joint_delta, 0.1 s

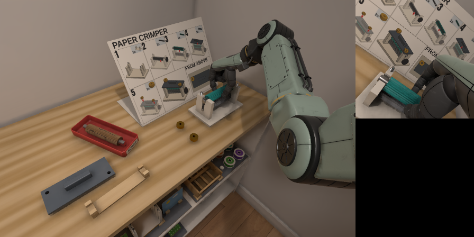R joints 11 25 78 27 -77 -46, 703 -19 90, 0 0 -100, 82 58 0, 14, tips 19 33 149, 21 77 150, 9 54 76, -14 51 67. Torso joints 740. Base. Camera 123 191 513, 72 -7 -69, -8 -100 2

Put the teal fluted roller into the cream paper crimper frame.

R500497493501511494486t502520494i503481494m500500500r500500500 B500500500
